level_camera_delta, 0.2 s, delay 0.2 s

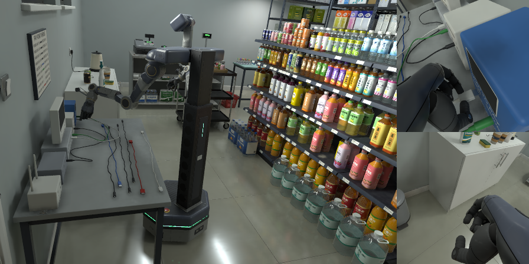R -176 595 2371, -23 94 -25, -74 0 67, 13, tips 17 27 106, 17 67 107, 7 44 74, -10 40 66, -21 39 60. L -728 719 1818, -36 93 -11, -28 1 96, 5, tips 18 -33 106, 18 -60 108, 7 -45 63, -10 -43 56, -22 -42 51. Base. Camera 752, 4 37 93, 99 -10 0

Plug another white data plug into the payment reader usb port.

R500500500500500500501t500499500i500500500m500500500r500500500l500500500 L495500498500500500495t500492496i502510495m500500501r500500500l501501500 B500500500
